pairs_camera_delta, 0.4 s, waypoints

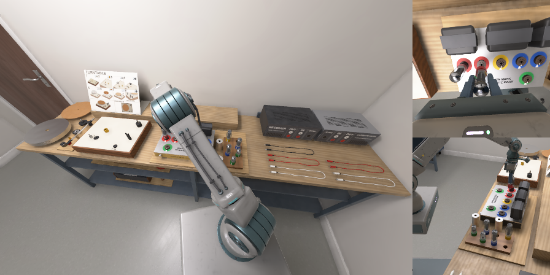R -204 -65 832, 0 67 75, 99 10 -8, 30. Base. Head -10 48. Camera 759, 0 -67 -74

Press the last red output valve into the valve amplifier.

position x=+1 y=+13 z=+16 rotation rx=-0.5 ry=+0.3 rz=+0.4 grip=-11
